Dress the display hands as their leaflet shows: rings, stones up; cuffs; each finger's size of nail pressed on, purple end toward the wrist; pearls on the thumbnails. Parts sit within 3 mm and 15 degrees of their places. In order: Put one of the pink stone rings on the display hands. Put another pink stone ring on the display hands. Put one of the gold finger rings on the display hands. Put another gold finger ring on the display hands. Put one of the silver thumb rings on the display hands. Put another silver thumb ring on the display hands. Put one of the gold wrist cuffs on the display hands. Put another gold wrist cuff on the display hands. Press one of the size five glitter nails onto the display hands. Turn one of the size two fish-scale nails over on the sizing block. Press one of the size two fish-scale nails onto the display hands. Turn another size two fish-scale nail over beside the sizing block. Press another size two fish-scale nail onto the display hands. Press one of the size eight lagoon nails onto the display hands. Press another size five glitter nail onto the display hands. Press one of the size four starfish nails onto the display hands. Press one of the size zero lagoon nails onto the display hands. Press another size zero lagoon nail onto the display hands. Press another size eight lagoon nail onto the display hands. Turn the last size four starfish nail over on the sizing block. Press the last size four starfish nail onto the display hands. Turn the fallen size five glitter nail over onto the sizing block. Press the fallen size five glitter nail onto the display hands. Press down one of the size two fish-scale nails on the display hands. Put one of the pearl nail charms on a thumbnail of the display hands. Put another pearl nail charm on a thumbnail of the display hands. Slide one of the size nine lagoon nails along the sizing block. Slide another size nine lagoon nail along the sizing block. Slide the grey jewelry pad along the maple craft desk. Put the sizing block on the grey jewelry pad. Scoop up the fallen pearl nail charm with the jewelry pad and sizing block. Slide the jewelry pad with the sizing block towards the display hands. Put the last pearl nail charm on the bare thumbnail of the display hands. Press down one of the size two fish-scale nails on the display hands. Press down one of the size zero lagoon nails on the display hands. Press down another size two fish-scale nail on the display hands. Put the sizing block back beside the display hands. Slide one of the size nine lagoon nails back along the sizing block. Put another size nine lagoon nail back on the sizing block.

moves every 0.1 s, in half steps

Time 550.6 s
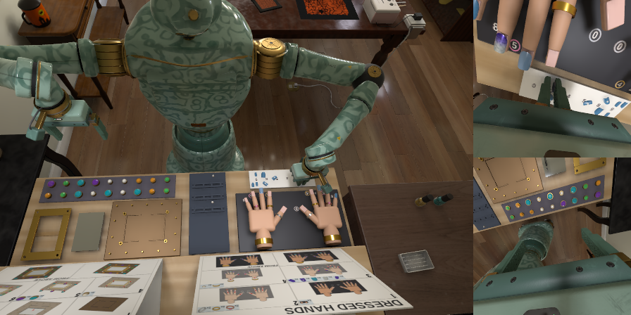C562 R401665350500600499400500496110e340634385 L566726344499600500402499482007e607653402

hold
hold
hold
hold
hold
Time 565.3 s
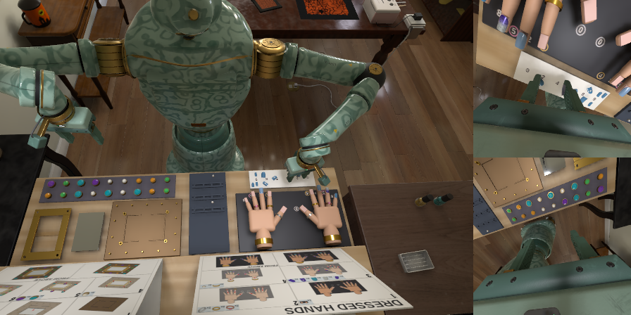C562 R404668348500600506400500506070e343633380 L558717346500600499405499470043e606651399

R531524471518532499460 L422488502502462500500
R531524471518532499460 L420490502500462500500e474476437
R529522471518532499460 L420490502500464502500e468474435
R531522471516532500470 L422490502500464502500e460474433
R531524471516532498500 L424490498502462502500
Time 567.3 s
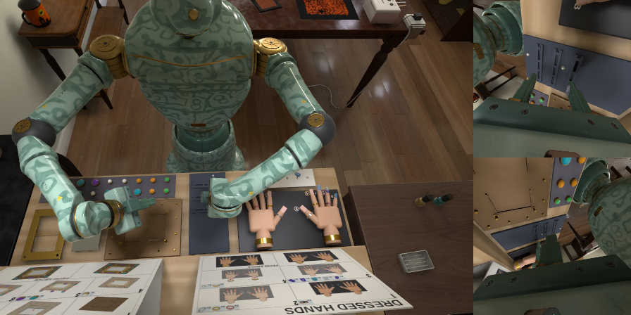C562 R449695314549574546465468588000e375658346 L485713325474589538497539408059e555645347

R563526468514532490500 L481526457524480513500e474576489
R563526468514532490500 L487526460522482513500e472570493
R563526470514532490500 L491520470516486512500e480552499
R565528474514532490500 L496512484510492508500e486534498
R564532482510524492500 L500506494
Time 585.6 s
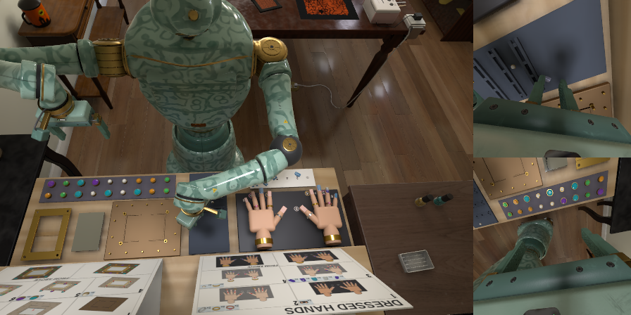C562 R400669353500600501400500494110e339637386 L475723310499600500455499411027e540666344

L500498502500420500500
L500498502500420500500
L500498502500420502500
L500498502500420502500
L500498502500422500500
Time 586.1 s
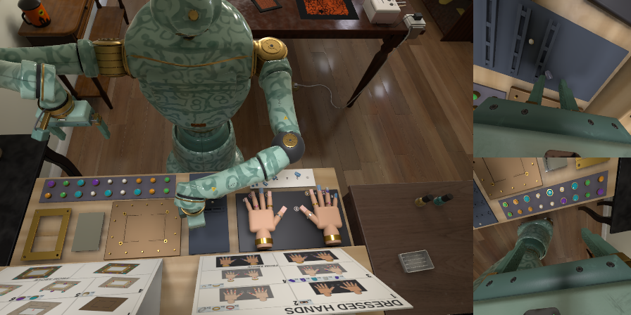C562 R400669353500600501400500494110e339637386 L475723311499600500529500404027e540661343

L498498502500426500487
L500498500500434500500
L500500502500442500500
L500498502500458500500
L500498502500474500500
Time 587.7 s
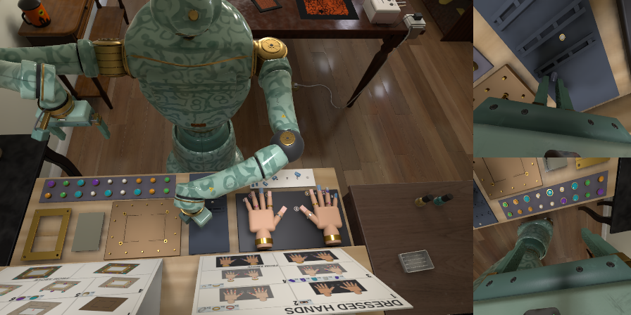C562 R400669353500600501400500494110e339637386 L474726311499600500574501432014e539658343

hold
L504498498
L510498494
L512498492
L512500494
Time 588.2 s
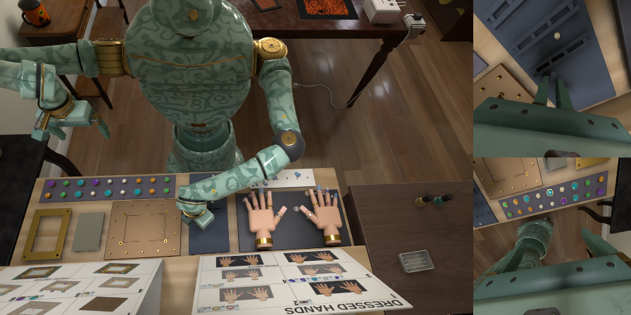C562 R400669353500600501400500494110e339637386 L476726310499600500574501432014e540658343

L510500502
L508498508
L510498506
L514498502
L516500496
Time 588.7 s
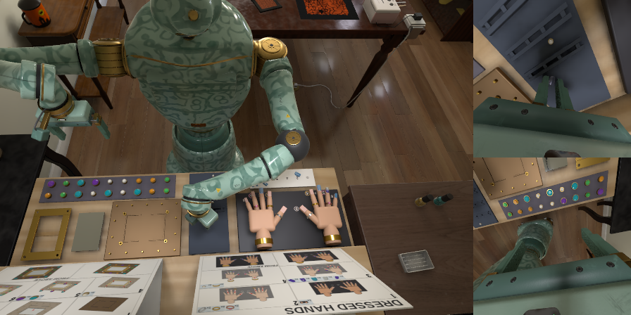C562 R400669353500600501400500494110e339637386 L479726310499600500574500432014e543658343

L518498487
L518498483
L518500485
L516500488
L514500490
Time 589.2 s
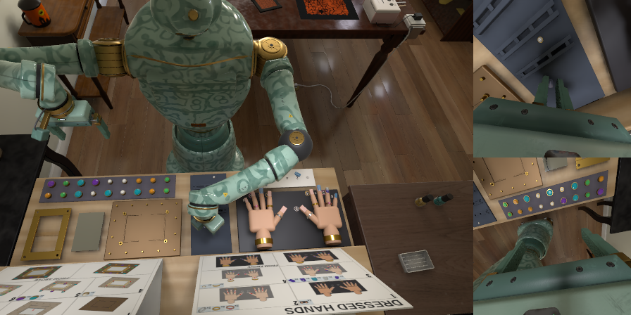C562 R400669353500600501400500494110e339637386 L483726306499600500574501432015e545659344

L508500494
hold
hold
hold
hold
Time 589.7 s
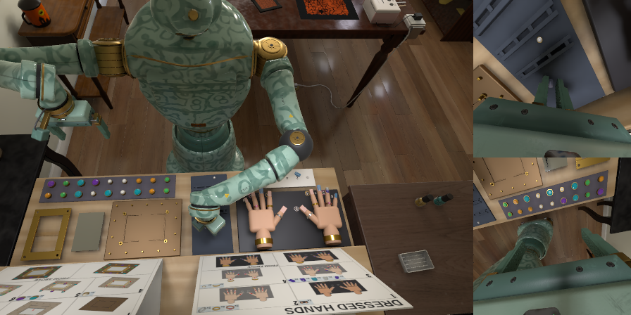C562 R400669353500600501400500494110e339637386 L484726306499600500574501432015e545659344

hold
L502492500500498500504
L500486500500496500500
L496482498500482500500
L494484498500470500500
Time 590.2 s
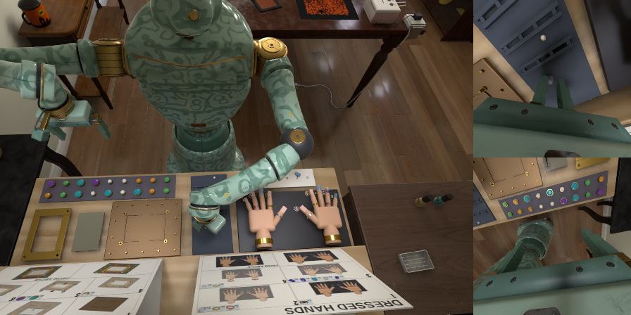C562 R400669353500600501400500494110e339637386 L484723305499600500580501440019e545657344

L494488500500470500500
L496492500500480500500
L498494500500490500500
hold
hold
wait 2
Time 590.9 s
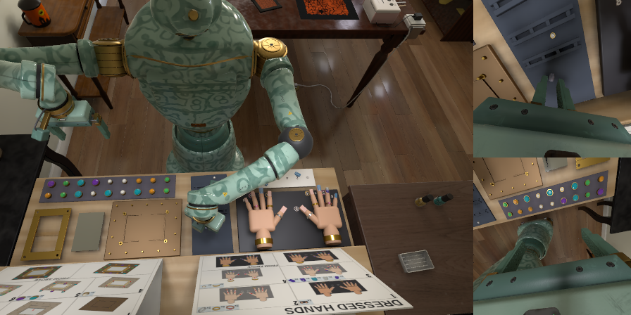C562 R400669353500600501400500494110e339637386 L483722305499600500587501451019e544655343

L500506500500498500500
L502512500500496500500
L502516502500496500500
L502516500500496500500
L500512500
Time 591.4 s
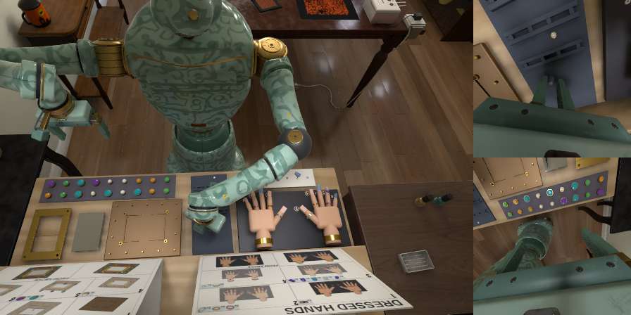C562 R400669353500600501400500494110e339637386 L483725305499600500589501453019e544657343

L500508502
L500504502
hold
L500500500500500500490
hold
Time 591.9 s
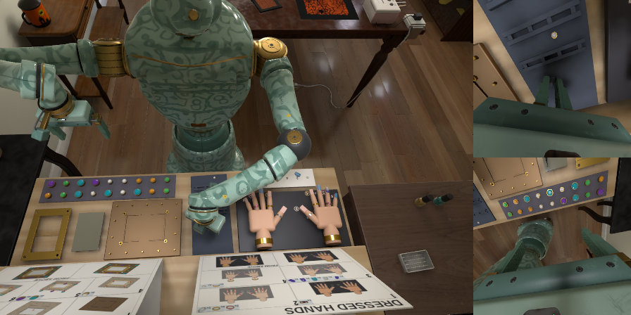C562 R400669353500600501400500494110e339637386 L483726305499600500588501453011e543658343

hold
hold
hold
hold
L500486500
L500472500500504500500
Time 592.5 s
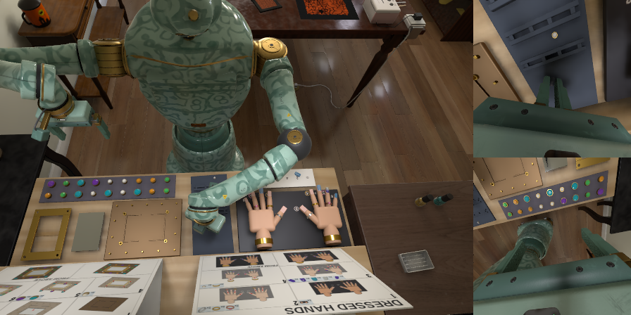C562 R400669353500600501400500494110e339637386 L483724305499600500588501453011e544657343

L500454502500528500500
L502444502500554500500
L506444504500572500500
L514454510500580500500
L529470521500584500500
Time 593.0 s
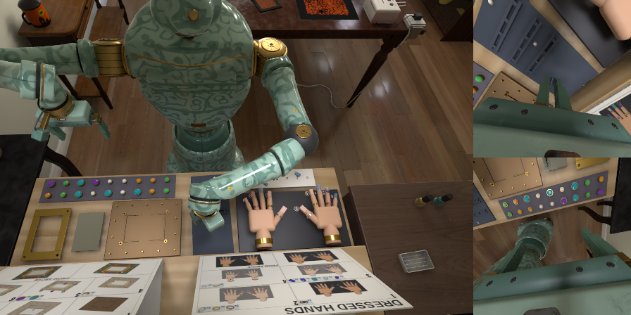C562 R400669353500600501400500494110e339637386 L486711306499600500547501412011e547653344

L543486531500586500500
L553496537500586500500
L557500540500586500500
L559502540500586498500
L559502540502586498500
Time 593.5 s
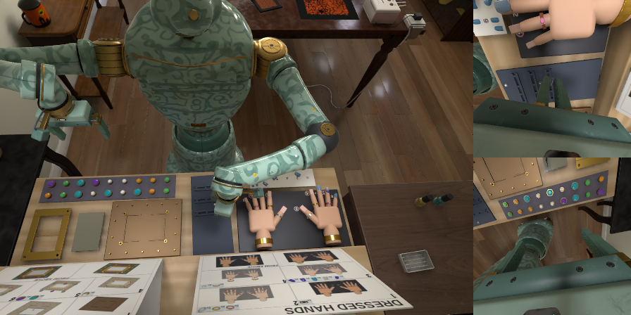C562 R400669353500600501400500494110e339637386 L500711316499600499467499406011e564658350

L559502542502586498500
L559502542500586500500
L557504540500584500500
L555504538502580498500
L547502533502568498500
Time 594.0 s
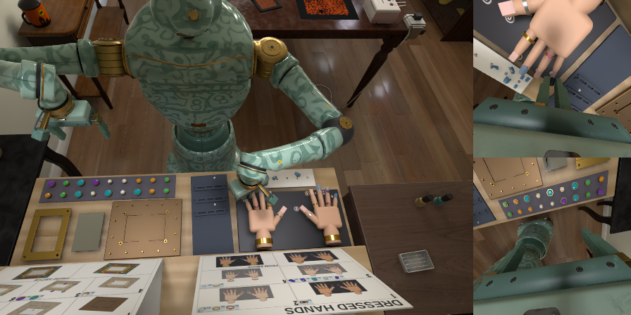C562 R401669353500600501400500494110e339637386 L516711327499600499410499457011e579664360

L537500525500554500500
L525500519500538500500
L516500512502522498500
L508500506502510500500
L502500502
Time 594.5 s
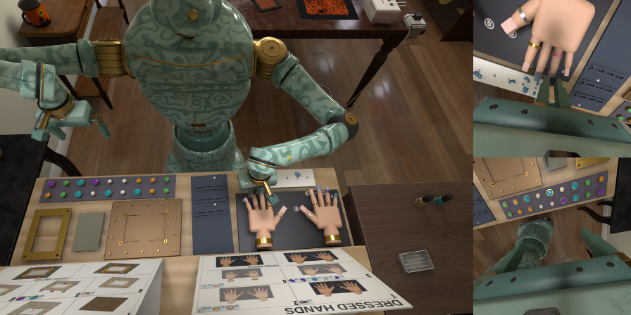C562 R400669353500600501400500494110e339637386 L521711330499600500402499481011e585666365

hold
hold
hold
L500508502
L500516502
L500518502
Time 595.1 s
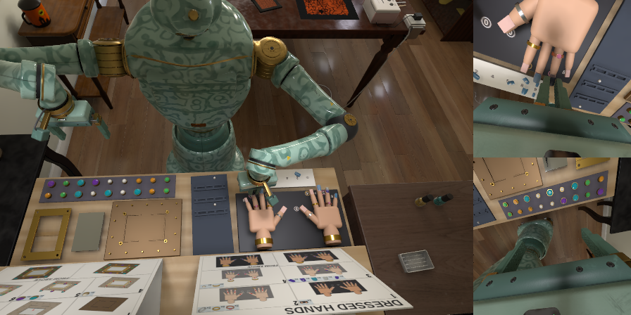C562 R400669353500600501400500494110e339637386 L521714330499600500402499481011e585667365

L500512500
L500506500
L500502500500500500505
hold
hold
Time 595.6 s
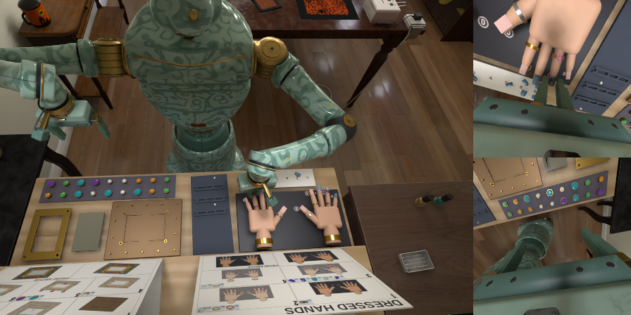C562 R400669353500600501400500494110e339637386 L521715330499600500402499481016e584668365

hold
L500498502
hold
hold
L500494500
L500490500
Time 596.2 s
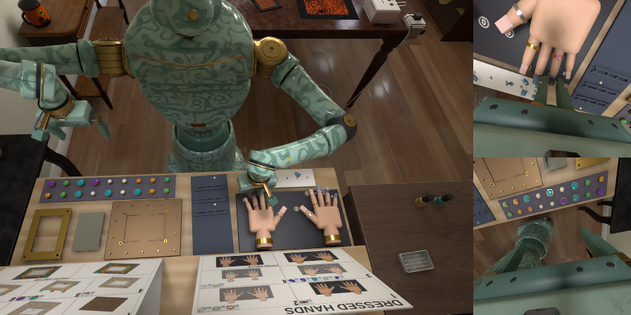C562 R400669353500600501400500494110e339637386 L521714330499600500402499481016e585668365

L500490502
L502490502
hold
L500498500
L500500500500500498484
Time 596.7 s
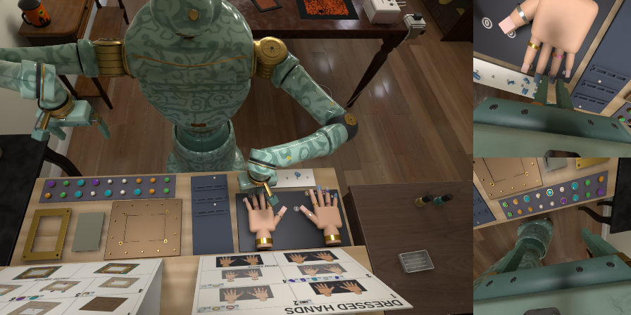C562 R400669353500600501400500494110e339637386 L521713330499600500402499481011e585667365

hold
hold
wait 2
L498502502
L498504502
L500506500
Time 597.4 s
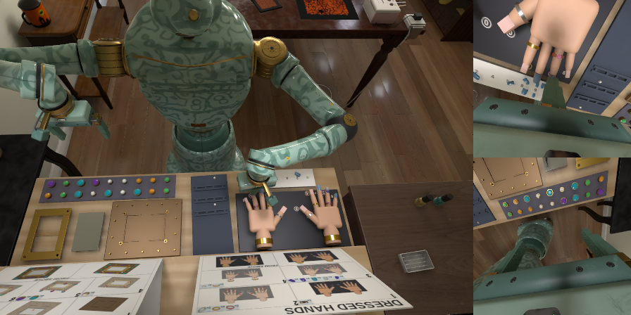C562 R400669353500600501400500494110e339637386 L521714330500600500402500481000e584667365

L502506500
L500504502
hold
hold
hold
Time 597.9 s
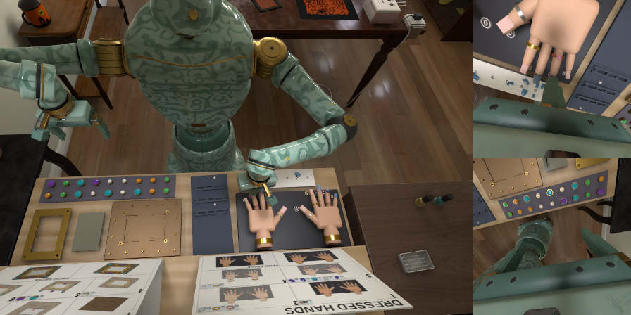C562 R400669353500600501400500494110e339637386 L521714330499600500402499481000e584667365

hold
hold
hold
L502492502500498500500
L504482504500490500519
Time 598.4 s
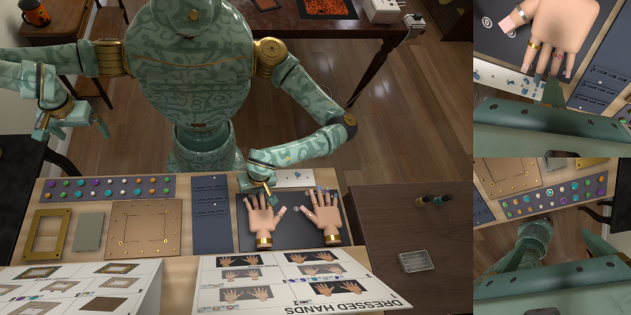C562 R400669353500600501400500494110e339637386 L521713330499600500402499479000e585667365

L514480514500468502500
L525484523500444500500
L531490527500428500500
L533496529500422500500
L533500531500420500500
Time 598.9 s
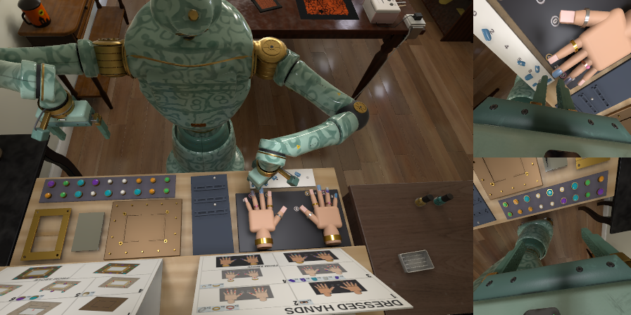C562 R400669353500600501400500494110e339637386 L529710337499600499431499428019e591661371

L533500531500420500500
L533500529502418500500
L533500529502418500500
L535502529500420500500
L533504529500420500500
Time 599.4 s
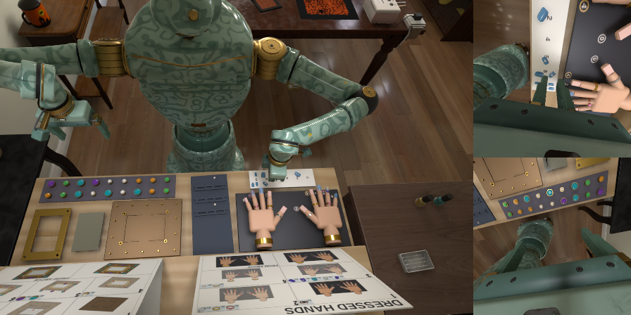C562 R400669353500600501400500494110e339637386 L538711345499600499501499400019e599657382

L529516527502420500500
L525526521502426500500
L516534516500440500500
L508536510500454500500
L504530504500470500500
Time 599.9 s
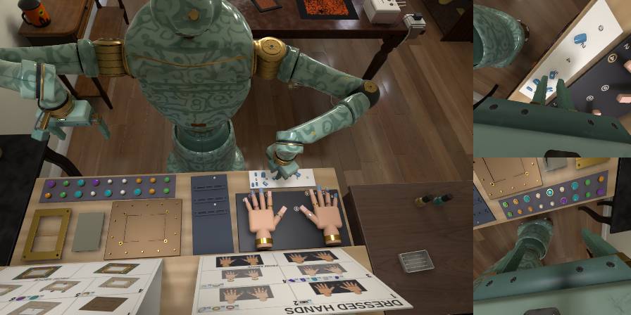C562 R401669353500600501400500494110e339637386 L542719349499600500556500417019e603658390

L502518502500484500500
L500508502500494500500
L500502502500498500500
hold
hold
L500498500
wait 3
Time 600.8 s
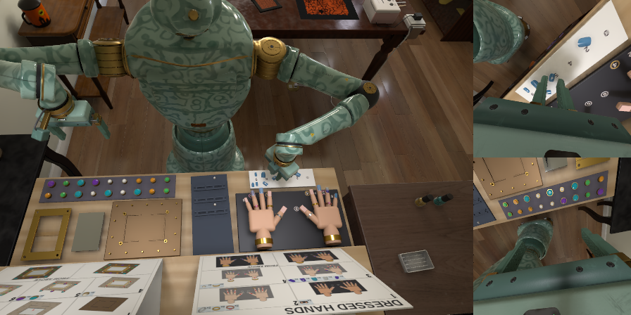C562 R400669353500600501400500494110e339637386 L543721349499600500560500420019e603659390

L500506500
L500514498
L500518498500502500500
L500518500
L500516500
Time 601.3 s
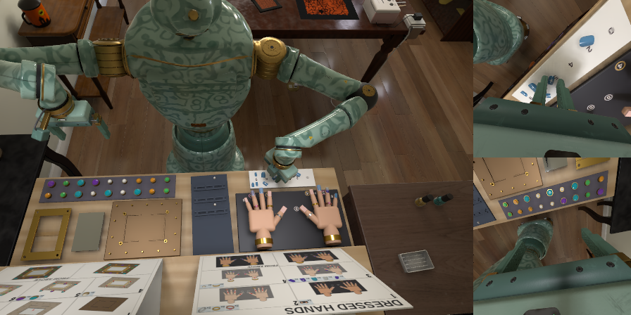C562 R400669353500600501400500494110e339637386 L543725348499600500559500419019e602661389

L500512500
hold
hold
L500500500500500500491
hold
hold
